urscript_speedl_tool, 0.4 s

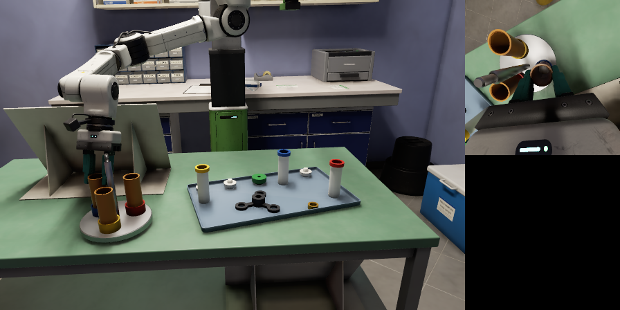R -346 358 772, -7 94 -34, -98 0 20, 38. Base. Camera 470, -1 36 93, 100 2 0

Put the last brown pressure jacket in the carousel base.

speedl(in_tool([-0.002, 0.000, 0.006, 0.00, 0.00, 0.00]), a=5)
rq_move(110)
set_base([0.000, 0.000, 0.000])
